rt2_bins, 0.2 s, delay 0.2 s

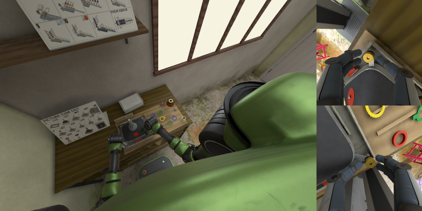R 380 -93 882, -8 -21 -98, -36 -90 22, 30, tips 0 -24 146, 12 23 147, -12 23 147. L 385 154 882, -19 -13 -97, 81 54 -23, 35, tips 0 26 145, 12 -25 146, -12 -26 147. Base. Camera 94 -30 1820, 47 -23 -85, -43 -90 0

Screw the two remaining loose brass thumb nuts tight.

0 155 130 140 129 127 161 195 128 129 128 128 128 128 128 128 128 150 130 140 128 128 163 183 128 128 128 128 128 128 128 128 128 128 128 128
